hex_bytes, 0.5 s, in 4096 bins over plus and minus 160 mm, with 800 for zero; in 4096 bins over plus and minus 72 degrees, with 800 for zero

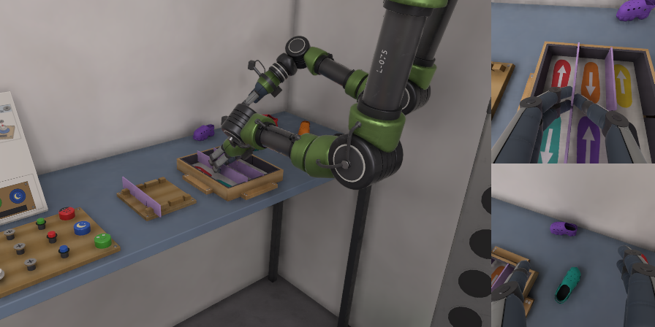R 15 463 1415, -56 74 36, 42 -11 90, 126, tips 0 -75 146, 12 74 147, -12 74 147. L -52 558 1172, -48 76 43, 73 8 68, 0, tips 0 7 145, 12 -8 146, -12 -7 146. Base. Camera 594, 2 42 91, 100 -4 0

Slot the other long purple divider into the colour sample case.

8008008008008008000008008008008008008008008008007DC80B82E800800800FFF80084F8298007B58248007B4824800800800
